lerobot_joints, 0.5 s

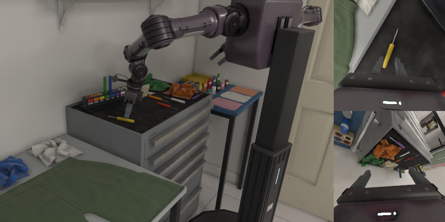R joints 66 94 -85 132 -31 10 64, 404 -188 1159, 35 66 -67, -88 47 0, 110. L joints 7 86 -34 111 -59 -23 -29, 364 439 999, 14 13 -98, 69 -72 0, 33. Torso joints 929. Base. Camera -652 1168 1545, 67 -64 -39, -67 -74 7
{"right_j1.pos": 66.1, "right_j2.pos": 93.9, "right_j3.pos": -85.5, "right_j4.pos": 132.2, "right_j5.pos": -31.1, "right_j6.pos": 10.0, "right_j7.pos": 64.3, "right_grip.pos": 100, "left_j1.pos": 6.5, "left_j2.pos": 85.9, "left_j3.pos": -34.4, "left_j4.pos": 110.7, "left_j5.pos": -59.4, "left_j6.pos": -23.1, "left_j7.pos": -28.7, "left_grip.pos": 30, "t1.pos": 929.3, "forward.pos": 0.0, "left.pos": 0.0, "turn_left.pos": 0.0}

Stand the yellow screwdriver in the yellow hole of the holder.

{"right_j1.pos": 66.1, "right_j2.pos": 93.8, "right_j3.pos": -85.4, "right_j4.pos": 132.1, "right_j5.pos": -31.1, "right_j6.pos": 10.0, "right_j7.pos": 64.3, "right_grip.pos": 100, "left_j1.pos": 2.2, "left_j2.pos": 94.0, "left_j3.pos": -38.4, "left_j4.pos": 114.2, "left_j5.pos": -44.8, "left_j6.pos": -20.4, "left_j7.pos": -44.8, "left_grip.pos": 30, "t1.pos": 929.2, "forward.pos": -0.1, "left.pos": -0.1, "turn_left.pos": 0.0}
